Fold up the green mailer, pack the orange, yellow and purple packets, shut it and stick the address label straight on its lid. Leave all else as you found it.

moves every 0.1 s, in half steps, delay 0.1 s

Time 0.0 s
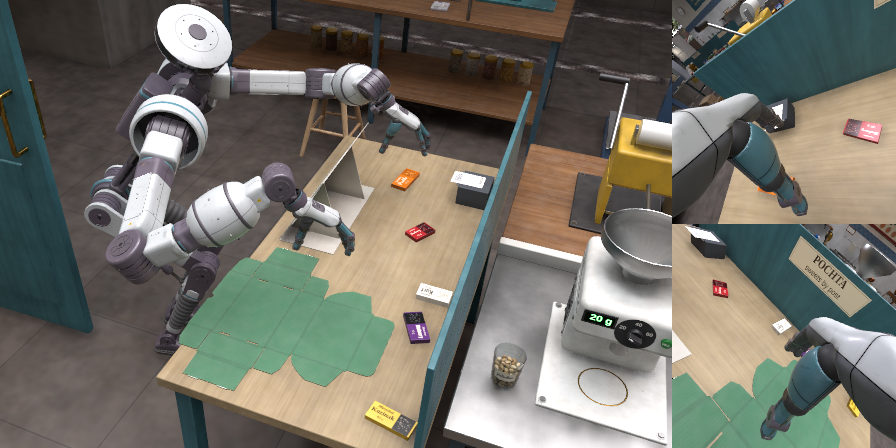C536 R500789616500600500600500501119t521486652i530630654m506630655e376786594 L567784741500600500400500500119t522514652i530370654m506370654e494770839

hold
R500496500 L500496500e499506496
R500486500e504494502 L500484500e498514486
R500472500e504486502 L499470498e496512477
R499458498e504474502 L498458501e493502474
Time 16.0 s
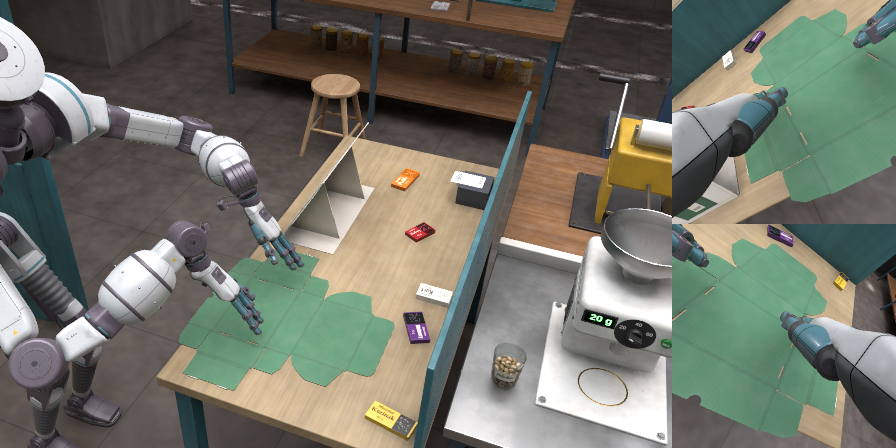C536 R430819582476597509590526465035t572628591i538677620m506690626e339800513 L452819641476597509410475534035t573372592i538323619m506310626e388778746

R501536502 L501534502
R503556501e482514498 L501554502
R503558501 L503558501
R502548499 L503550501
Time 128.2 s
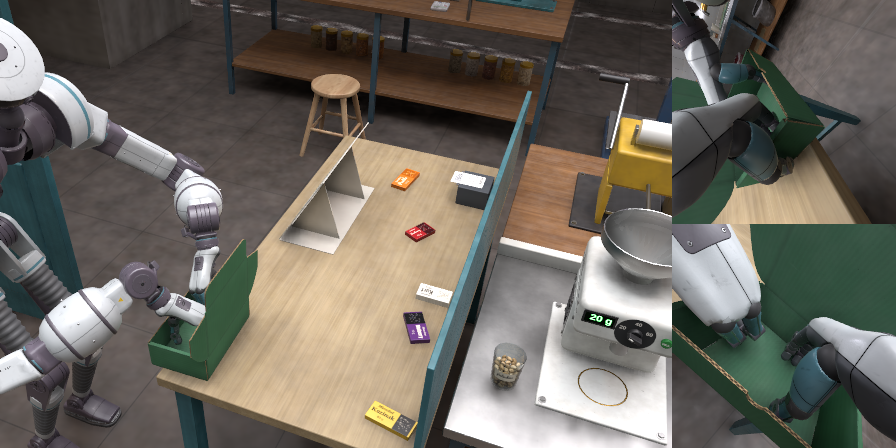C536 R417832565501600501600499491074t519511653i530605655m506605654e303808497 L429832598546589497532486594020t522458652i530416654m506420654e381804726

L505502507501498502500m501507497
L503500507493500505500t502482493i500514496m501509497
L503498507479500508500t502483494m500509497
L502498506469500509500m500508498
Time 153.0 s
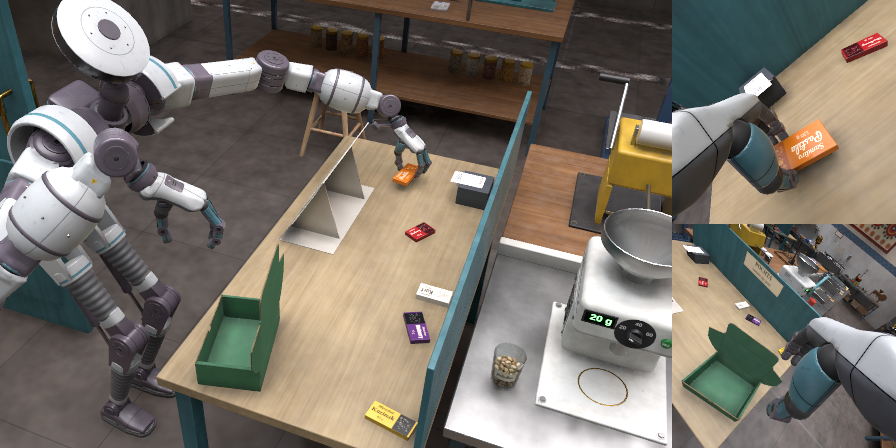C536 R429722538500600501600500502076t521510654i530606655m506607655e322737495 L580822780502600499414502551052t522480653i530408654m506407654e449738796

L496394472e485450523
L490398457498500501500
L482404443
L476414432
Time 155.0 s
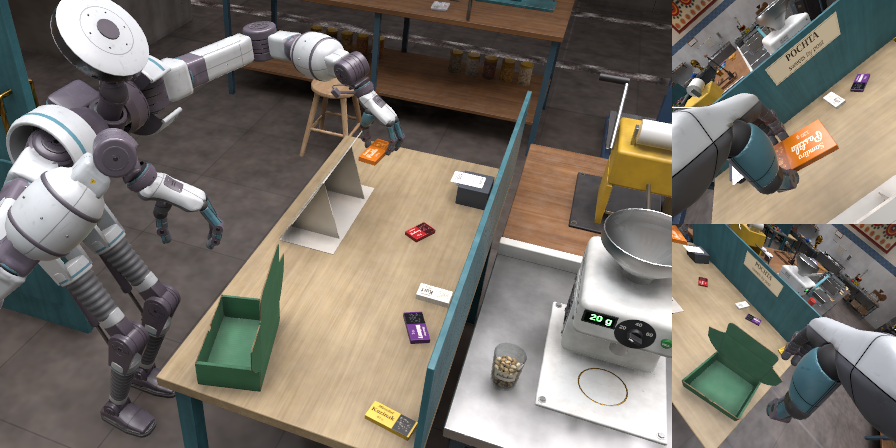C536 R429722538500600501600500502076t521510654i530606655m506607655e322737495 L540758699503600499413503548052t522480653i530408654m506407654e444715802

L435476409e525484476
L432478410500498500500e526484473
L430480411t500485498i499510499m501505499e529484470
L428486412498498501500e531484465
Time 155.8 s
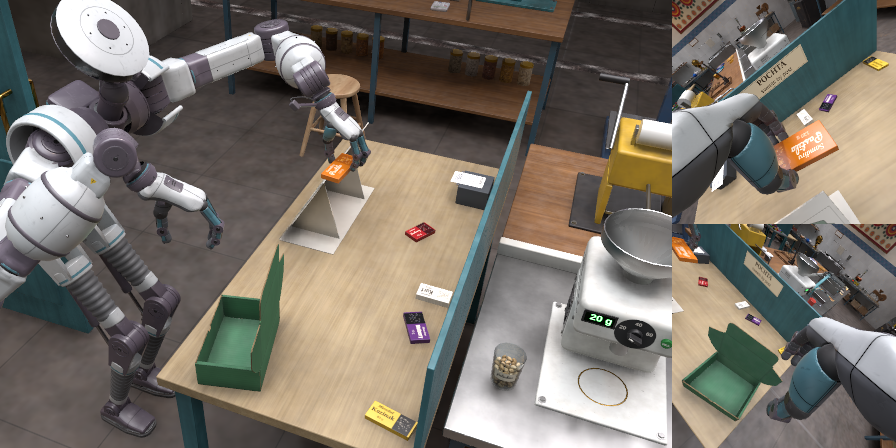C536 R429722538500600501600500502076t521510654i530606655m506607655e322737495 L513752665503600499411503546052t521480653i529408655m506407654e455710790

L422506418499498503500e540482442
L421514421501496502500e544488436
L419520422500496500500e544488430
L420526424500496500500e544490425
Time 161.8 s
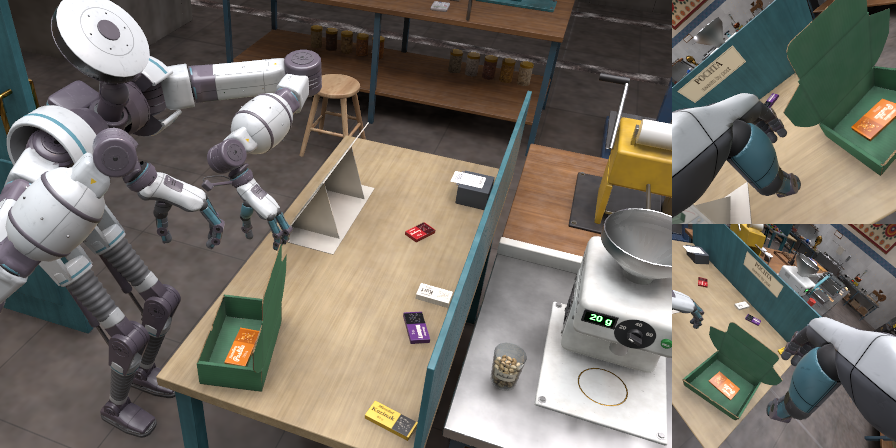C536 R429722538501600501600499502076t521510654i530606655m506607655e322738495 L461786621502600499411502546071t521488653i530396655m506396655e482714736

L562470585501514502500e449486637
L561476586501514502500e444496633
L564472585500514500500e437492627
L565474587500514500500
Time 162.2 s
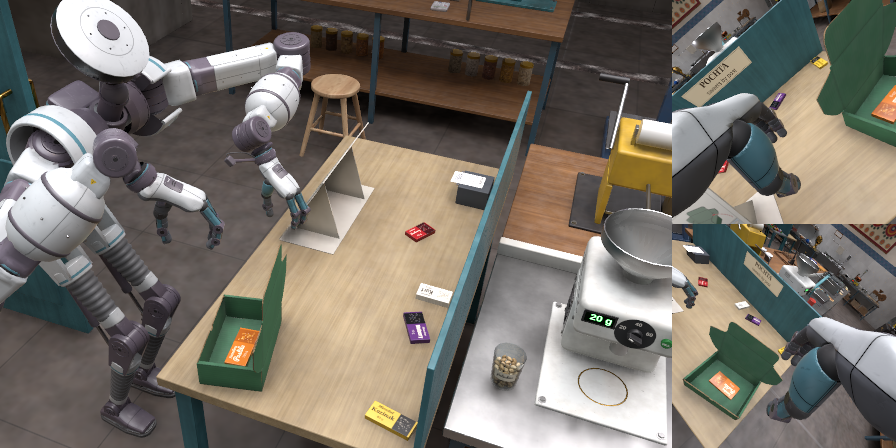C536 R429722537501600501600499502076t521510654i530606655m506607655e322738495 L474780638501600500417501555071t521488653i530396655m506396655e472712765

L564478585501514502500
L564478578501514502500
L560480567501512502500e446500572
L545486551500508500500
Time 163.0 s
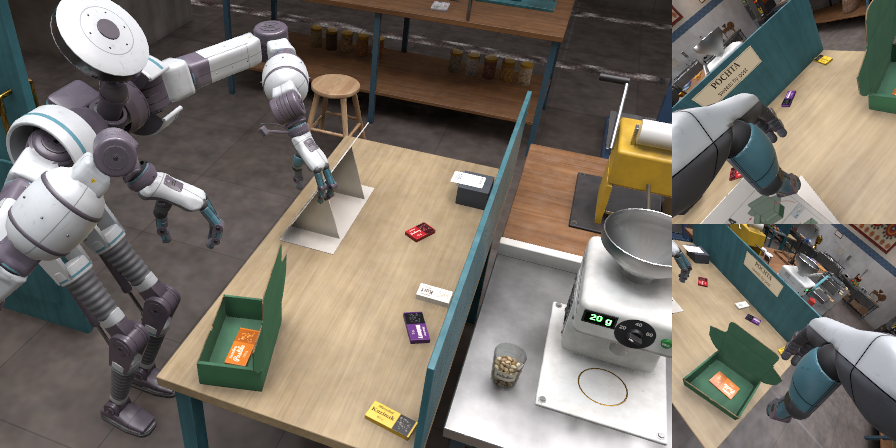C536 R429722537500600501600500502076t521510654i530606655m506607655e322738495 L492774660500600500424500566071t521488653i530396655m506396655e453712793

hold
hold
B501498500
B503494500
B505489500
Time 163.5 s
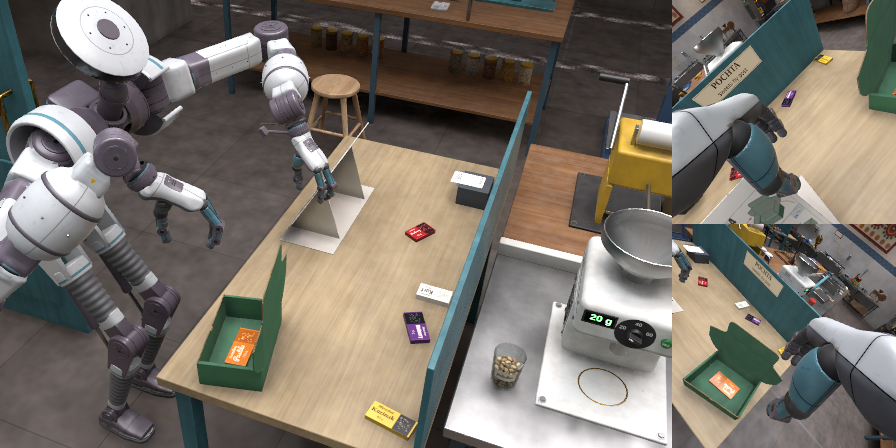C536 R429722537500600501600500502076t521510654i530606655m506607655e322738494 L492774660500600500424500565071t521488653i530396655m506396655e453712792

B508483500
B511478500
B513474500
B514470500
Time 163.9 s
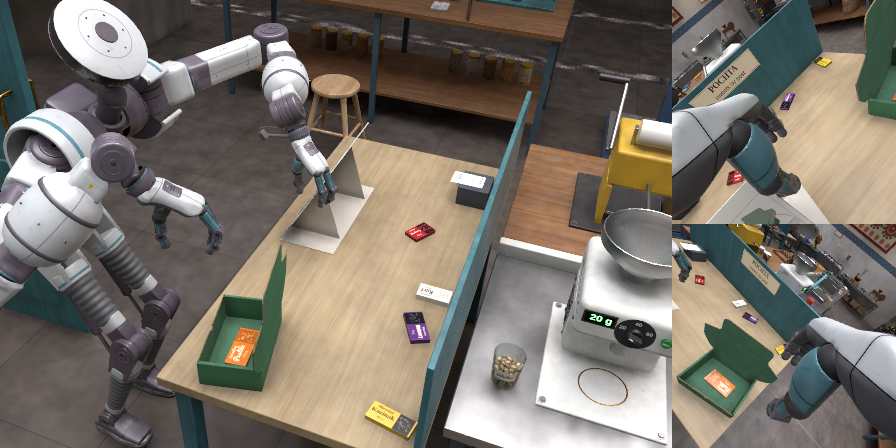C536 R429722531500600500600500502076t521510654i530606655m506607655e323738488 L492774654500600500424500565071t521488653i530396655m506396655e453712786

B516467501
B517465501
B518463500
B519461500
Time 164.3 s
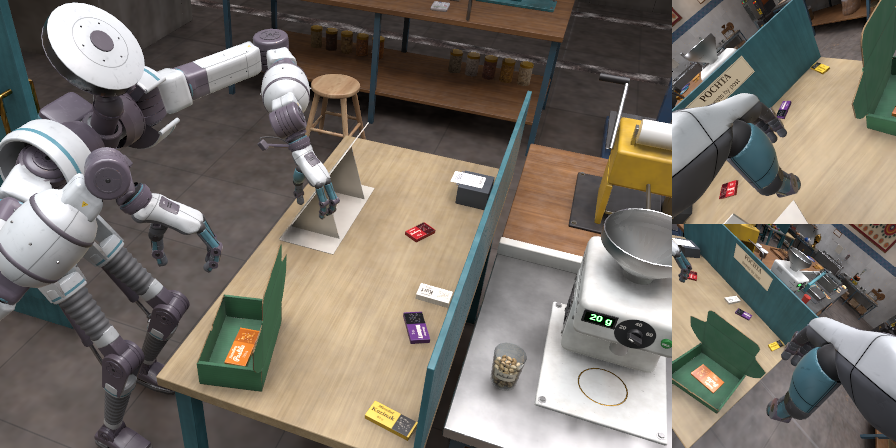C536 R431722516500600501600500502076t521510654i530606655m506607655e324738473 L494774639500600500424500565071t521488653i530396655m506396655e454712771

B519461500
B519461501
B518463500
B517464500
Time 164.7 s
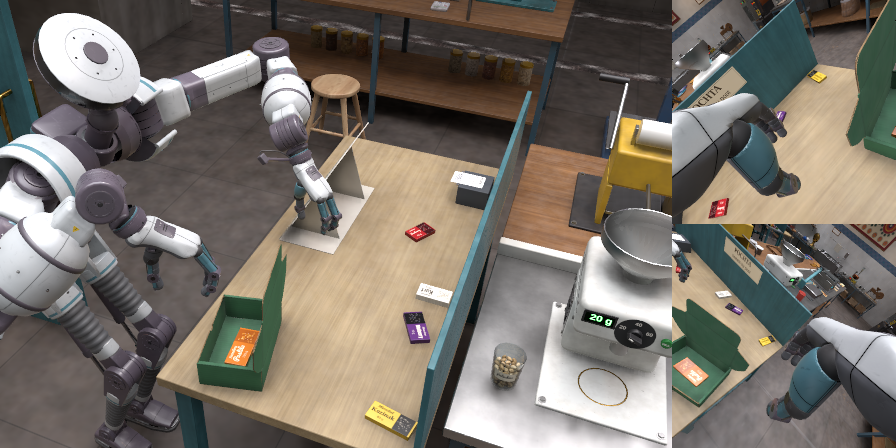C536 R432722498500600501600500502076t521510654i530606655m506607655e326738455 L495774621500600500424500565071t521488653i530396655m506396655e456712753

B516467500
B514470501
B512474501
B510478500
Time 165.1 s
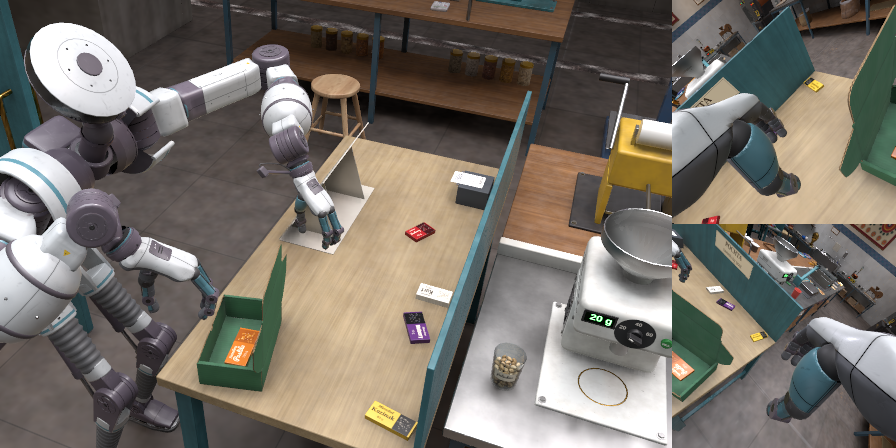C536 R434722481500600501600500503076t521510654i530606655m506607655e328738437 L497774604500600500424500565071t521488653i530396655m506396655e457712735

B509483500
B506488500
B503493500
hold
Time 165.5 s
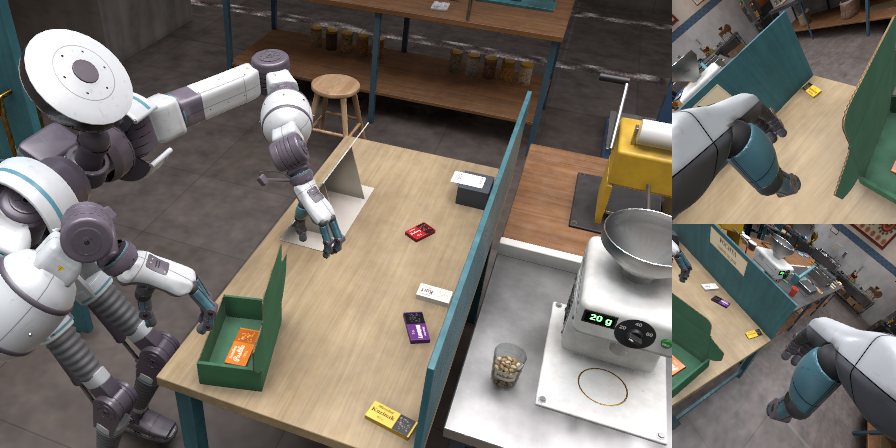C536 R434722474500600501600500503076t521510654i530606655m506607655e328738431 L497774597500600500424500565071t521488653i530396655m506396655e458712730

hold
hold
hold
hold
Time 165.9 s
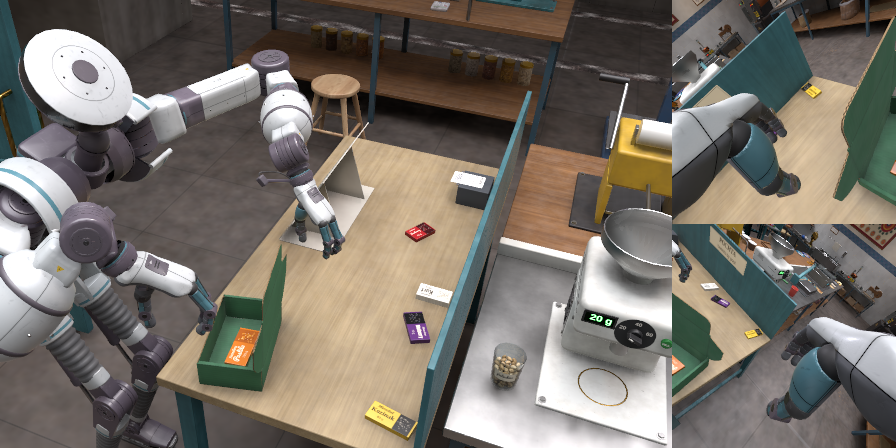C536 R434722474500600501600500503076t521510654i530606655m506607655e328738431 L497774597500600500424500565071t521488653i530396655m506396655e458712729

hold
hold
hold
hold
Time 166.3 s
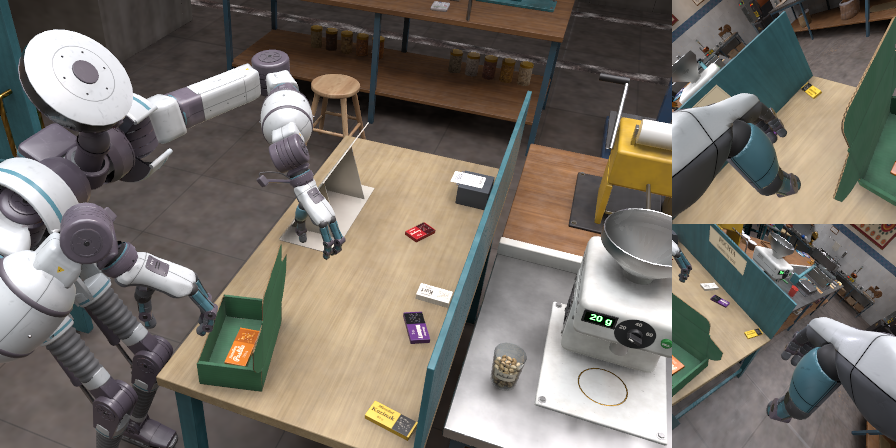C536 R434722474500600501600500503076t521510654i530606655m506607655e328738431 L497774597500600500424500565071t521488653i530396655m506396655e458712729

hold
R524520506499494498500i500499500m500499500 L501510530
R547542512497488499500t500502500i500498500m500498499 L499520560
R570562521497484499500t500501500i500499500m500499500 L498528584
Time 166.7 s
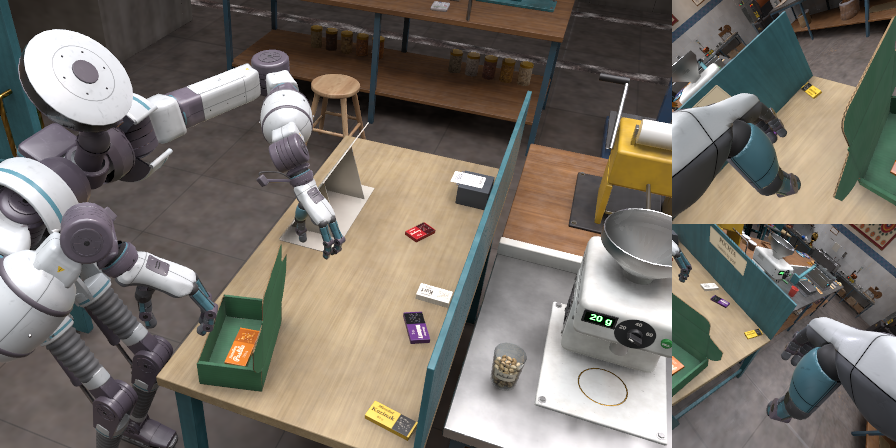C536 R436723474501600500600499504076t521510654i530606655m506606655e329738431 L497774599500600500424500565071t521488653i530396655m506396655e457713731

R580566525497482497500 L499526588
R582574525497480497500m500501500 L499522566
R581574521496480495500 L499512537
R582574518496480495500 L500504511
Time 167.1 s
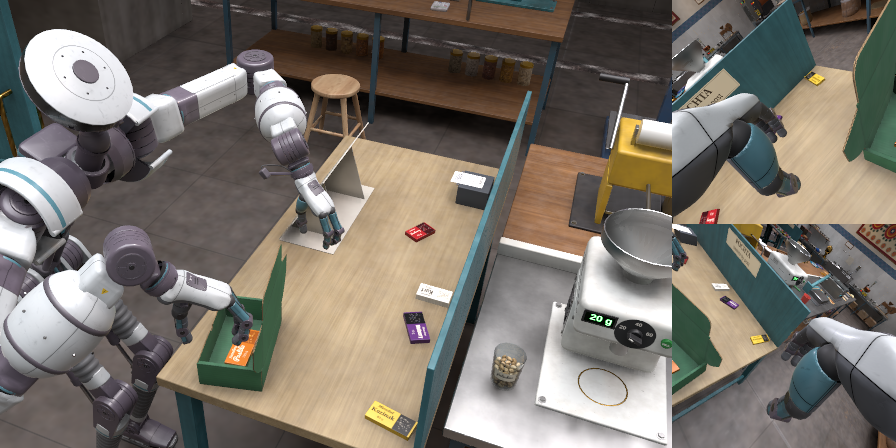C536 R451736479502600499599498517074t522511654i530605655m506606655e341748433 L497780615500600500424500565071t521488653i530396655m506396655e443718743

R584574520496480495500
R584574524496480495500
R584572524496482495500 L501500502
R582572525494482496500
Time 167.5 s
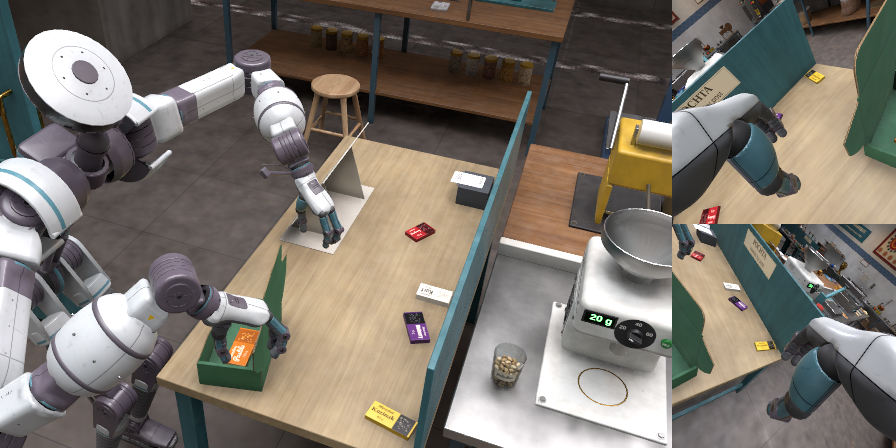C536 R468752483505600497595496531074t521511654i530605655m506606655e353758437 L497780616500600500424500565071t521488653i530396655m506396655e442719744

R581572523494480496500
R581574523496480495500
R582574520496480495500
R583572522496480495500
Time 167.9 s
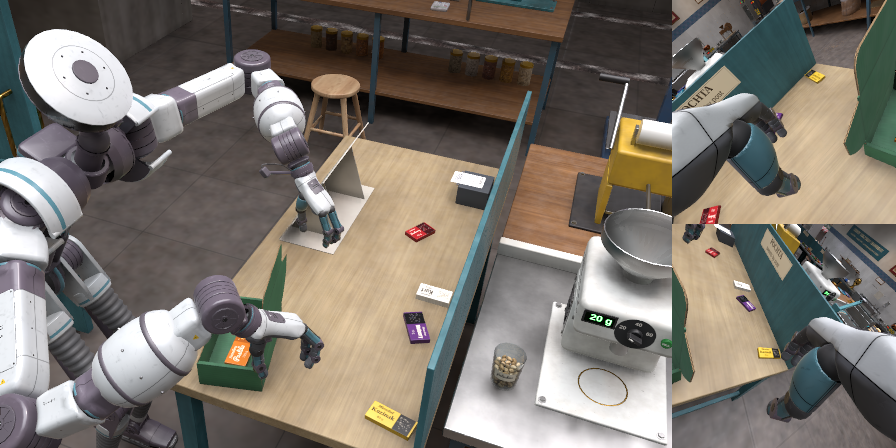C536 R485766488508600495590496544074t521511654i530605655m506606655e365766443 L497780617500600500424500565071t521488653i530396655m506396655e441719745

R583572522496480495500
R581572523496480495500
R581574523496480495500
R581572521496482495500
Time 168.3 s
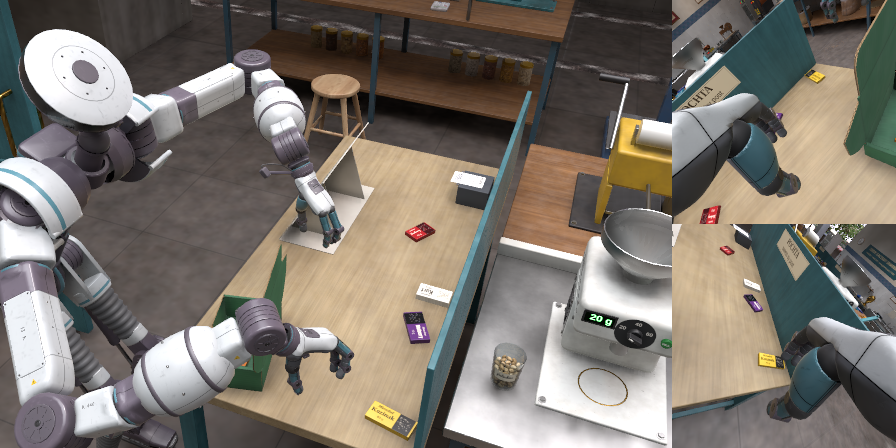C536 R503781492511599494582495557074t521511654i530605655m506606655e377773451 L497780617500600500424500565071t521488653i530396655m506396655e441719745

R582572520496482495500
R582572520496480495500
R583572522496480495500
R583570522496480495500
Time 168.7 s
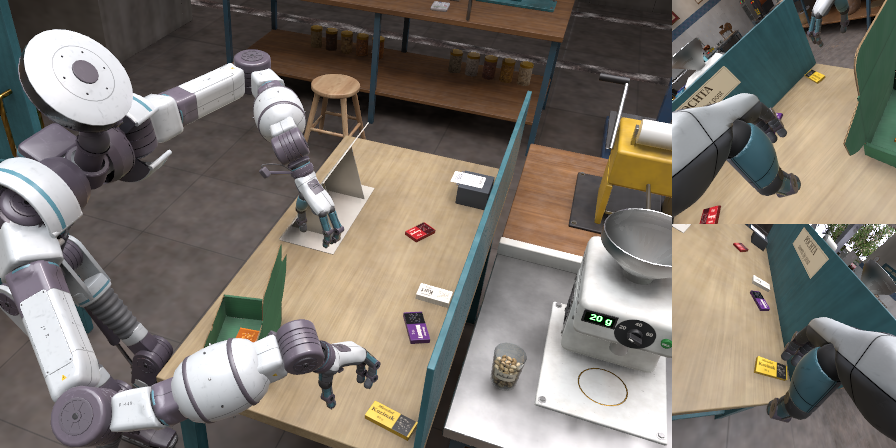C536 R520796497514599493573495568074t521511654i530605655m506606655e390778461 L497780617500600500424500565071t521488653i530396655m506396655e441719745

R581572521496480495500
R582570520496482495500
R581570521496482495500
R574562519496484495500
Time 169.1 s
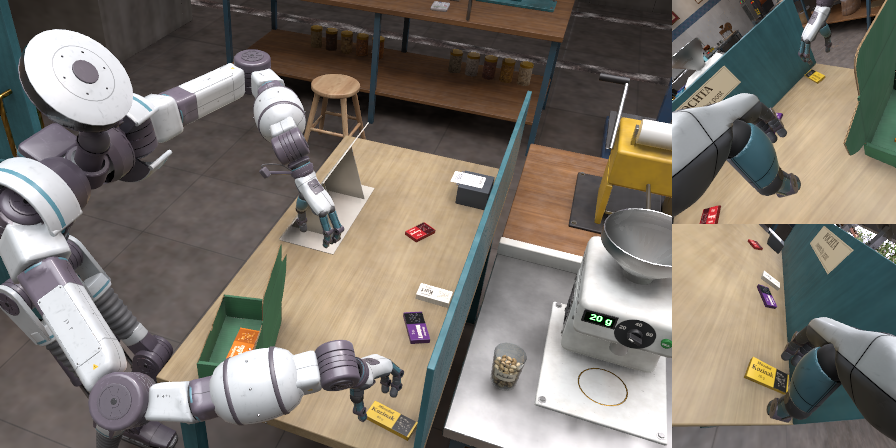C536 R537811502517598493563495578074t521511654i530605655m506606655e404779473 L497780617500600500424500565071t521488653i530396655m506396655e441719745

R559552514497486497500
R535528508497492497500
hold
hold
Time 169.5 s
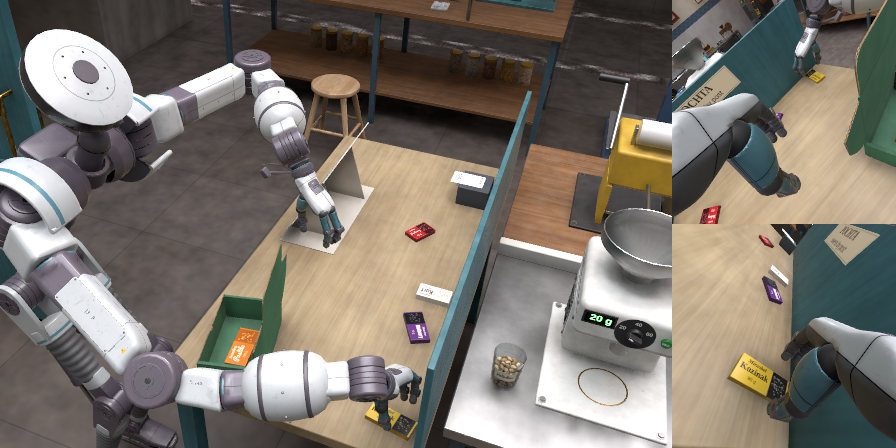C536 R549822505519598493555495584074t521511654i530605655m506606655e416777484 L497780617500600500424500565071t521488653i530396655m506396655e441719745

hold
hold
hold
R502500499 L503502501
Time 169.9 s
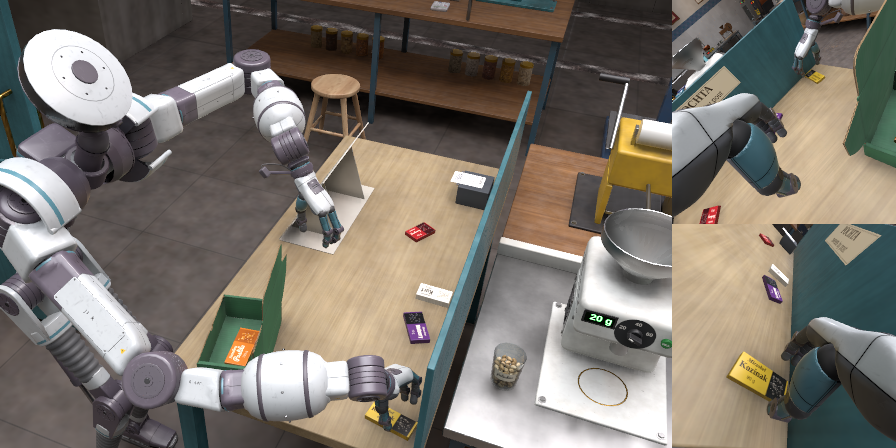C536 R549822505520598492555495584074t521511654i530605655m506606655e416777484 L497780617500600500424500565071t521488653i530396655m506396655e441719745

hold
hold
hold
R491514510500496500500t500499500i500501500e493504494
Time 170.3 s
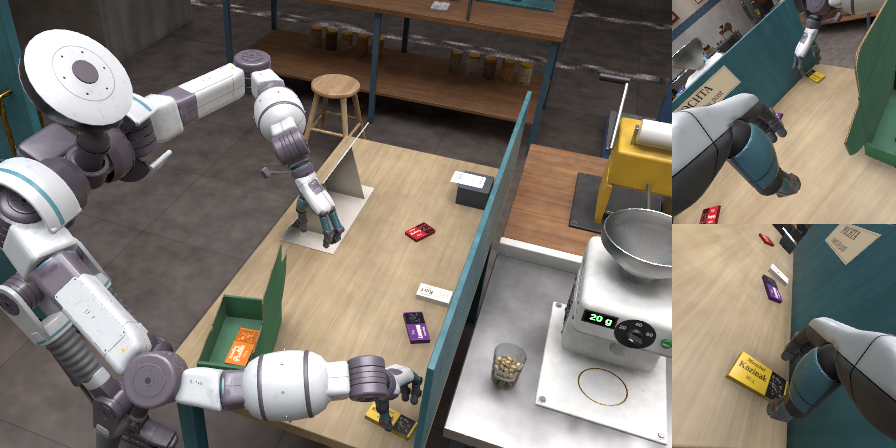C536 R549822505520598492555495584074t521511654i530605655m506606655e416777484 L497780617500600500424500565071t521488653i530396655m506396655e441719745

R481528518500494500500
R481542518
R487546511500498500500t500501500i500498500m500498500
R494542507t500504500i500495500m500495500
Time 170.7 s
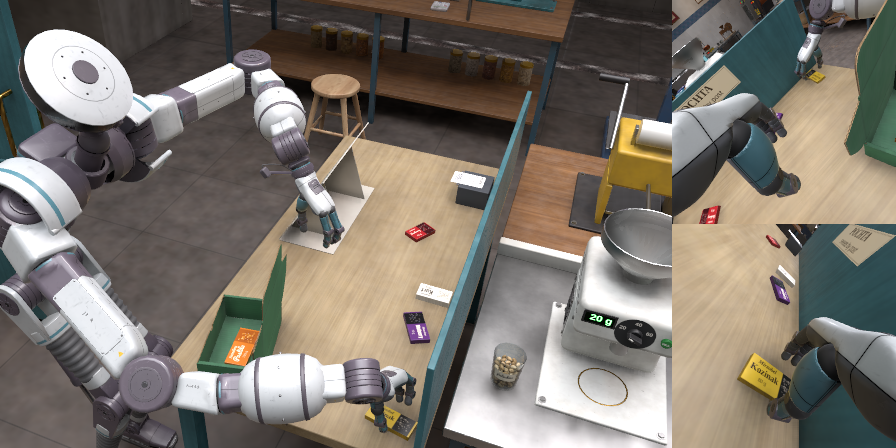C536 R546829508520598493552495585075t521510654i530605655m506606655e413781484 L497780617500600500424500565071t521488653i530396655m506396655e441719745

R498532501500498500500t500508500i500492500m500491500
R499516498t500510500i500490500m500490500
R499516498t500511500i500489500m500489500
Rt500511500i500489500m500489500
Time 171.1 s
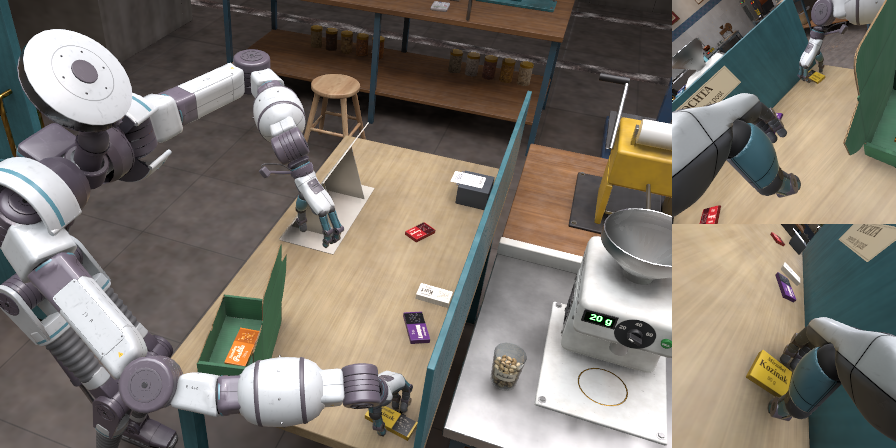C536 R546832508520598492552496585061t521514654i530596655m506596655e413782484 L496780617500600500424500565071t521488653i530396655m506396655e441719745

Rt501511500i500489500m500489500
Rt501511500i500489500m500489500
Rt501500500i500498500m500499500
Rt501506499i500497499m500500499
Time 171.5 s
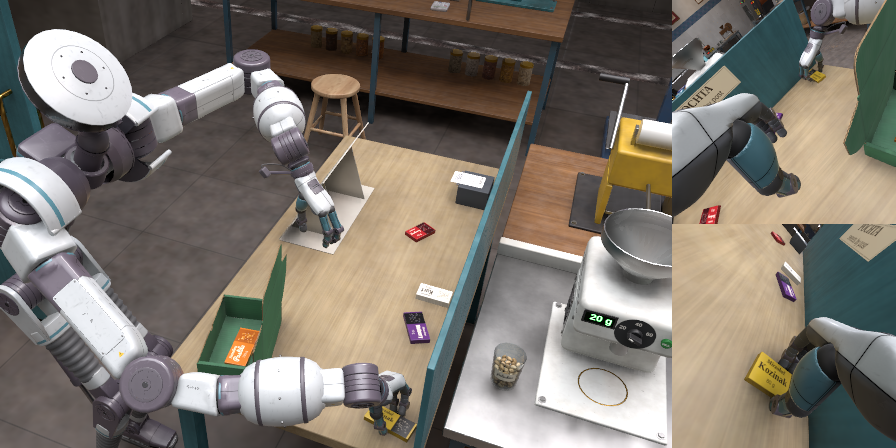C536 R546831508520598492552496585048t520516654i530585655m506585655e413782485 L497780617500600500424500565071t521488653i530396655m506396655e441719745

Rt502512498i500495498m500499498
Rt502517498i500492498m500496498
R500514500
Rt502518498i500491498m500494499
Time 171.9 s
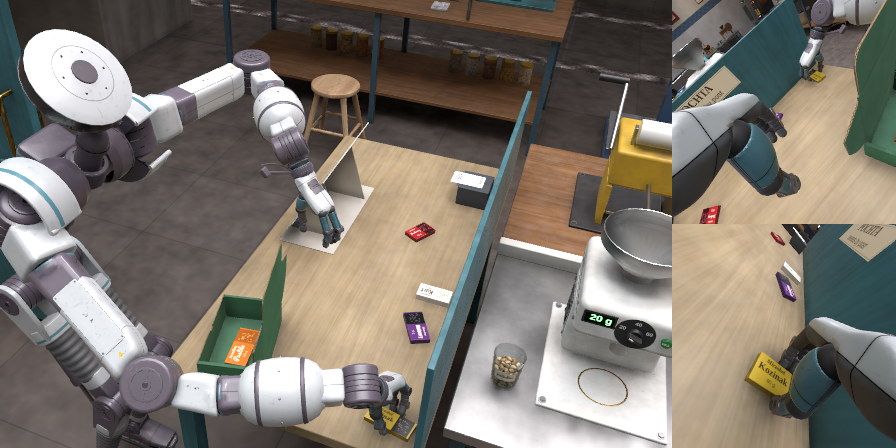C536 R546832508520598492552496585047t520517653i530584654m506585654e413782485 L497780617500600500424500565071t521488653i530396655m506396655e441719745

hold
Ri500491498
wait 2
R505502492
R511488485
R510468481502504499500
R499448485502508499500
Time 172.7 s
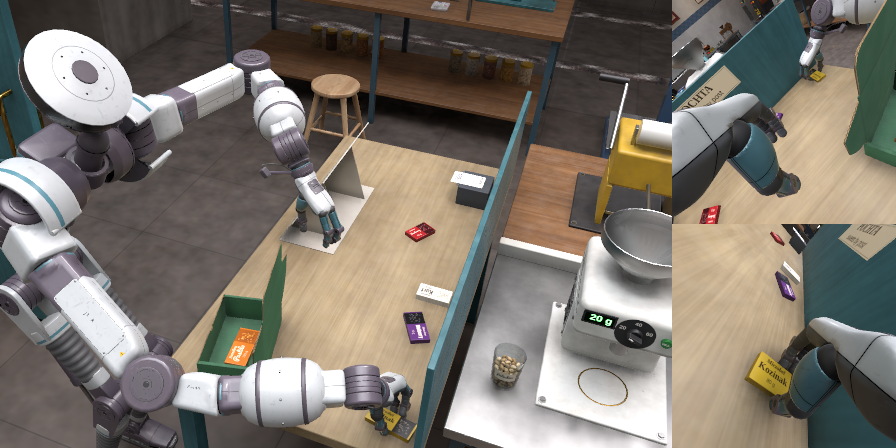C536 R547831507520598493552496586046t521518653i530584655m506585655e414781485 L497780617500600500424500565071t521488653i530396655m506396655e441719745

R471436492502516499500
R448430503500522500500
R431428511500528500500
R428428514500530500500e432504440
